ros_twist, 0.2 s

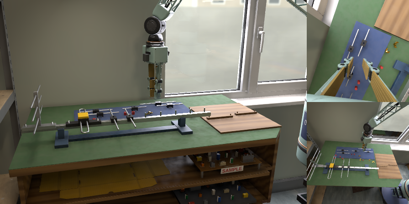R 680 -485 891, 0 1 -100, -27 96 1, 40. Base. Camera 1046 933 1293, -23 -93 -29, -97 24 0

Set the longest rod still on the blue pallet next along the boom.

twist: {linear: {x: -0.085, y: -0.137, z: -0.021}, angular: {x: -0.03, y: -0.02, z: -0.67}}
gripper: {position: 0.040}
cmd_vel: {linear: {x: 0.000, y: 0.000}, angular: {z: 0.00}}
